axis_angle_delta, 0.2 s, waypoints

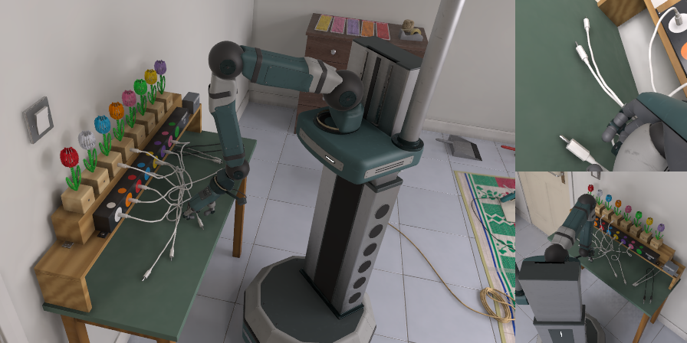R 434 -167 27, -1 -28 -96, 100 -6 0, 19, tips 16 23 106, 17 71 108, 6 43 74. Base. Camera 877 855 1040, -44 -68 -59, -86 50 7

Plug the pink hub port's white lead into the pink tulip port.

position: 0.3 -0.1 -0.6; rotation: -0.52 0.26 0.82 1.2; gripper: 1.3; thumb: 0.1 0.4 0.1; index: 0.1 -0.5 0.0; middle: 0.0 -0.1 0.0
base: 0.0 0.0 0.0
